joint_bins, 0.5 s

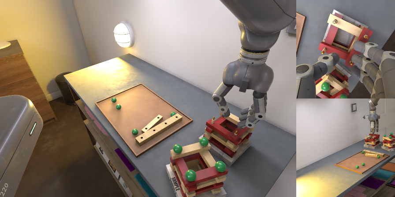R joints -30 50 -27 84 9 60 22, 682 134 169, 2 -1 -100, 74 -68 2, 25, tips 0 -25 176, 30 23 178, 0 23 178, -30 23 178. Torso joints 847. Base. Camera 366 -195 531, 12 79 -60, 98 -20 -6

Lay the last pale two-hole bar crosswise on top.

128 104 158 162 107 102 49 43 128 128 128 128 128 128 128 128 128 128 128 128 128 128 128 128
